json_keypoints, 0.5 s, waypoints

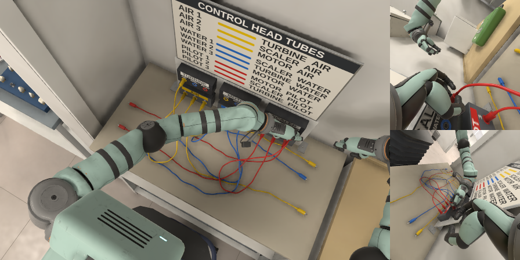R 561 -361 256, 15 0 -99, 1 100 0, 8, tips 15 25 90, 15 54 92, 5 36 62. L 573 -213 157, 30 -38 -87, -11 90 -43, 8, tips 14 -25 90, 15 -55 91, 5 -37 62. Base. Camera 99 -122 1130, 34 19 -92, 47 -88 -1
{"right": {"points": [543.1, -361.1, 374.7, 560.9, -375.0, 256.1, 561.2, -347.5, 256.1], "thumb": [14.6, 25.1, 90.4], "index": [14.6, 54.2, 91.5], "middle": [5.1, 36.3, 62.2]}, "left": {"points": [536.5, -167.2, 261.4, 571.6, -200.5, 150.7, 574.6, -225.8, 162.8], "thumb": [14.5, -24.8, 90.3], "index": [14.5, -54.8, 91.2], "middle": [5.4, -36.6, 61.8]}, "base": [0.0, 0.0, 0.000]}

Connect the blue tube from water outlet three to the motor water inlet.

{"right": {"points": [543.0, -360.5, 375.0, 560.9, -374.8, 256.4, 561.1, -346.9, 256.4], "thumb": [14.6, 24.9, 90.2], "index": [14.3, 54.1, 91.6], "middle": [5.2, 36.4, 61.7]}, "left": {"points": [485.5, -144.7, 290.1, 521.3, -176.8, 179.4, 524.9, -201.5, 191.1], "thumb": [14.6, -25.0, 90.3], "index": [14.4, -54.2, 91.2], "middle": [5.4, -36.2, 62.2]}, "base": [0.0, -0.1, 0.000]}
